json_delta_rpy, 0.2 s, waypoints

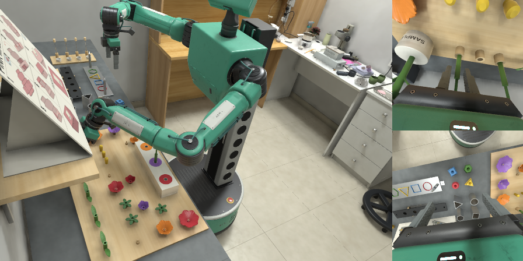R 496 -265 267, 0 0 -100, 2 100 0, 110. L 757 78 83, 57 0 -82, 1 100 1, 28. Base. Camera 880 1002 922, -47 -63 -62, -86 50 15

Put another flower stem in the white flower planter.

{"right": {"position": {"x": -0.1, "y": 0.0, "z": 0.1}}, "left": {"position": {"x": 5.4, "y": 0.4, "z": -7.2}, "rotation": {"roll": 0.0, "pitch": -0.1, "yaw": 0.0}}, "base": {"forward": -0.1, "left": 0.0, "turn_left": 0.0}}
